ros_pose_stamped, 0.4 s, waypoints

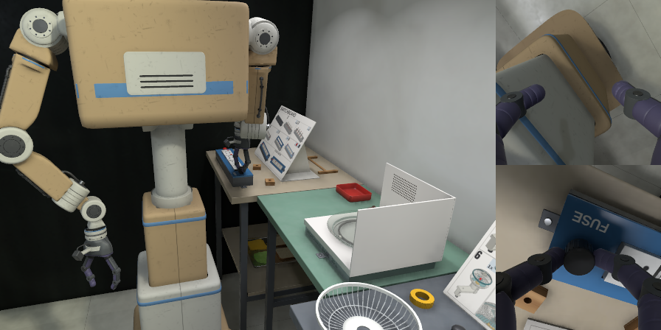R 352 -315 935, 0 0 -100, 94 33 0, 21, tips 0 -19 145, 0 19 146. L -55 225 755, -18 -2 -98, 53 84 -11, 58, tips 0 38 146, 0 -37 147. Base. Camera -1019 50 1454, 91 -26 -34, -27 -96 1
right_pose: {position: {x: 0.3523, y: -0.3147, z: 0.9353}, orientation: {x: -0.577, y: -0.817, z: -0.002, w: 0.000}}
right_gripper: {position: 0.0209}
right_thumb: {thumb_x: 0.0000, thumb_y: -0.0186, thumb_z: 0.1451}
right_index: {index_x: 0.0000, index_y: 0.0189, index_z: 0.1462}
left_pose: {position: {x: -0.0555, y: 0.2250, z: 0.7548}, orientation: {x: -0.280, y: -0.956, z: 0.036, w: 0.082}}
left_gripper: {position: 0.0581}
left_thumb: {thumb_x: 0.0000, thumb_y: 0.0377, thumb_z: 0.1463}
left_index: {index_x: 0.0000, index_y: -0.0370, index_z: 0.1467}
base: {forward: 0.0000, left: 0.0000, turn_left: 0.000}

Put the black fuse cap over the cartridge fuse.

right_pose: {position: {x: 0.3517, y: -0.3148, z: 0.9347}, orientation: {x: -0.869, y: -0.495, z: -0.005, w: -0.001}}
right_gripper: {position: 0.0058}
right_thumb: {thumb_x: 0.0000, thumb_y: -0.0092, thumb_z: 0.1420}
right_index: {index_x: 0.0000, index_y: 0.0029, index_z: 0.1406}
left_pose: {position: {x: -0.0554, y: 0.2248, z: 0.7549}, orientation: {x: -0.280, y: -0.956, z: 0.035, w: 0.082}}
left_gripper: {position: 0.0588}
left_thumb: {thumb_x: 0.0000, thumb_y: 0.0383, thumb_z: 0.1459}
left_index: {index_x: 0.0000, index_y: -0.0381, index_z: 0.1467}
base: {forward: -0.0001, left: 0.0000, turn_left: 0.000}
